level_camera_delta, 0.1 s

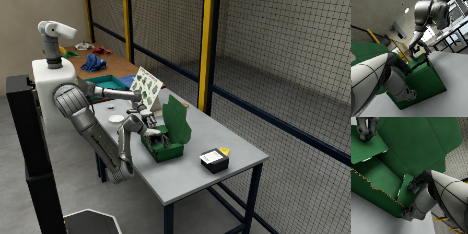R -84 982 1432, 26 95 -17, 90 -18 40, 63, tips 12 10 134, 25 91 135, 7 88 135, -11 43 71. L -145 989 1651, 34 81 -48, -46 59 66, 53, tips 13 -18 134, 25 -87 136, 7 -88 135, -11 -43 71. Base. Camera 1063, 1 48 88, 100 -2 0

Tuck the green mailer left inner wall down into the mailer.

R500508497499501503485t501503500i500500500m500495501r500500500 L503507498511503508496t501496500i500501500m500501500r500500500 B500500500
